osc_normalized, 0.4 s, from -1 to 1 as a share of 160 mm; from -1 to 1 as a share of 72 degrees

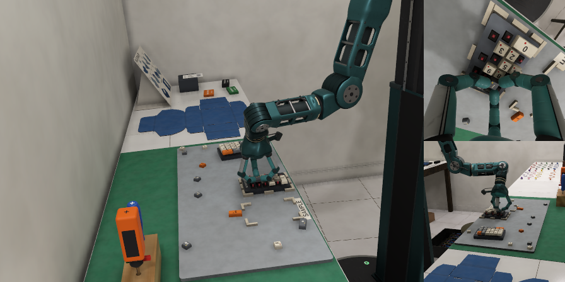R 429 -39 37, 0 0 -100, 17 99 0, 17, tips 0 -16 136, 15 9 136, -14 8 137. Base. Camera 787 1029 663, -19 -90 -39, -96 25 -9

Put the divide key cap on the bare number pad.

[-0.001, 0.000, -0.004, 0.000, 0.000, 0.000, 0.73, 0.000, -0.035, 0.013, 0.050, 0.028, 0.031, -0.050, 0.028, 0.030, 0.000, 0.000, 0.000]
